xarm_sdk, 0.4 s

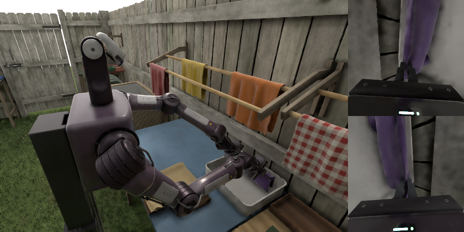R 768 -116 120, 74 8 -66, 66 6 75, 7. L 753 34 120, 74 8 -66, -66 -7 -75, 8. Base. Camera 63 -617 811, 34 83 -44, 92 -38 -1
right.set_servo_cartesian([768.0, -115.9, 120.3, 131.7, -0.2, 95.8])
right.set_gripper_position(57)
left.set_servo_cartesian([753.1, 34.2, 120.2, -131.6, 0.0, -84.0])
left.set_gripper_position(60)
base.move(0.0, 0.0, 0.0)

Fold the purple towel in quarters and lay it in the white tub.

right.set_servo_cartesian([741.9, -118.4, 115.1, 135.2, -0.1, 95.9])
right.set_gripper_position(37)
left.set_servo_cartesian([727.1, 31.9, 114.6, -135.1, 0.0, -84.0])
left.set_gripper_position(41)
base.move(-0.1, 0.2, 0.0)
